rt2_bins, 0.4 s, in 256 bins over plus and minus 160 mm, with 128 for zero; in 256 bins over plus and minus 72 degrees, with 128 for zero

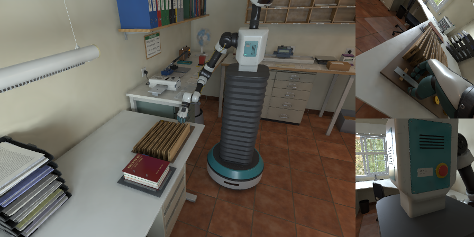R 368 -427 25, 7 -10 -99, 100 3 6, 29, tips 15 24 125, 24 67 125, 6 68 125, -10 40 66, -22 39 59. Base. Camera 1620 -15 864, -81 -30 -51, -32 95 -4

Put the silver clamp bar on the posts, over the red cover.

0 128 126 130 135 130 122 167 128 131 127 128 128 128 128 128 128 128 128 128 128 128 128 128 128 128
